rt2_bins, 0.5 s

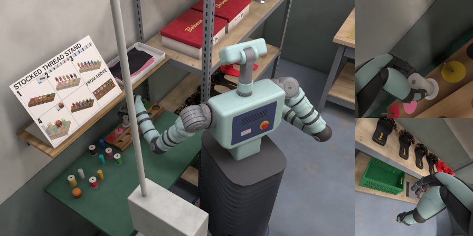R 223 -299 9, 0 0 -100, 100 1 0, 55, tips 13 5 105, 18 73 105, 3 73 106. L 538 419 70, 0 0 -100, -82 -57 0, 28, tips 13 -18 104, 17 -58 105, 4 -58 106. Base. Camera -938 770 1544, 64 -30 -71, -44 -90 -2

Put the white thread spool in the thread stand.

0 128 128 128 128 128 128 79 128 128 128 128 128 128 128 128 128 128 128 125 128 128 128 212 128 128 128 128 128 128 128 128 128 128 128 128
